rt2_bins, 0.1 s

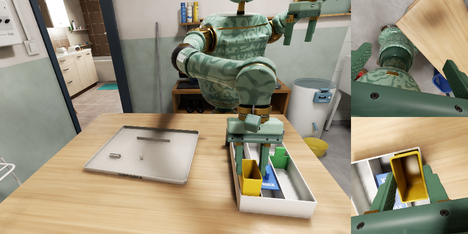R 643 -466 102, 21 -15 -97, -59 -81 -1, 40. L 411 -27 333, 0 0 -100, 0 -100 0, 110. Base. Camera 877 -757 424, -81 37 -45, 45 89 -7

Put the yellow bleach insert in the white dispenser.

0 128 128 126 128 128 128 184 128 128 128 128 128 128 0 128 128 128
